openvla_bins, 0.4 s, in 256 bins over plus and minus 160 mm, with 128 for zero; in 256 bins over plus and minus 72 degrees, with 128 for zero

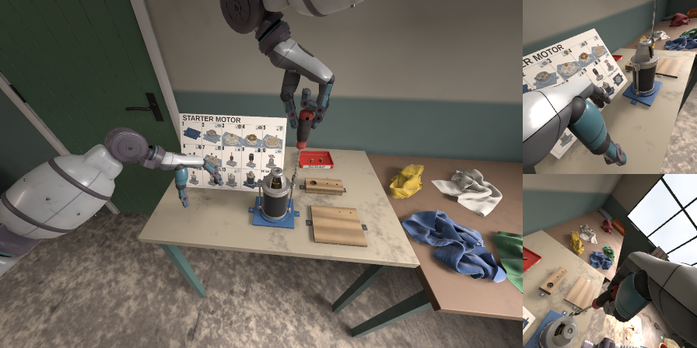R 104 -128 467, 2 83 56, 99 5 -12, 11, tips 17 37 152, 23 81 155, 9 56 79. L -197 56 647, 23 83 50, -66 52 -55, 111, tips 21 8 153, 34 -123 155, 9 -124 154. Base. Camera 610, 0 -73 -69

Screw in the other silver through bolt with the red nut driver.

130 126 131 128 64 68 1 128 128 128 128 128 128 128 128 128 128 128 128 128 128 128 238 128 128 128 128 128 128 128 128 128 128 128 128
